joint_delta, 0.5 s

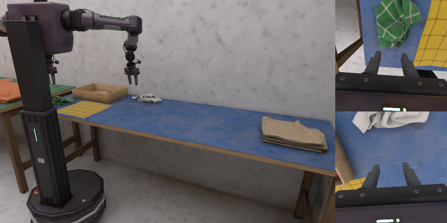R joints 82 71 -110 101 -57 -13 136, 440 -374 176, 13 -2 -99, -31 -95 -2, 50. L joints 74 66 -108 128 -66 -25 138, 293 236 178, 0 0 -100, -17 -99 0, 43. Torso joints 909. Base. Camera -1150 -1039 576, 91 23 -35, 24 -97 0

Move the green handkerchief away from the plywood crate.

L473421475532465405529497 B500500500
